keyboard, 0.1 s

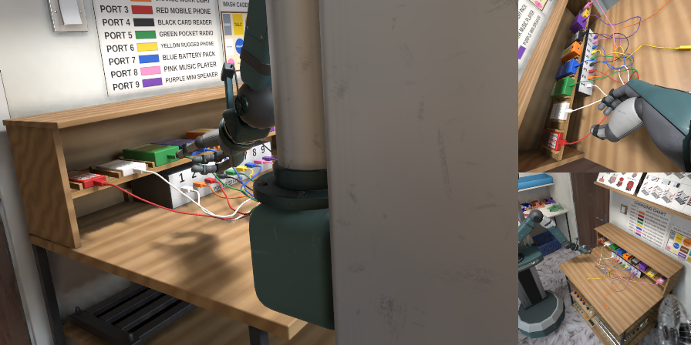R -139 175 817, -90 26 34, 43 59 69, 31, tips 15 24 124, 24 69 125, 6 69 125. Base. Camera 1117, -2 25 97, 100 8 0

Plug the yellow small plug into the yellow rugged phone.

> d19 f7 w3 i2 l2
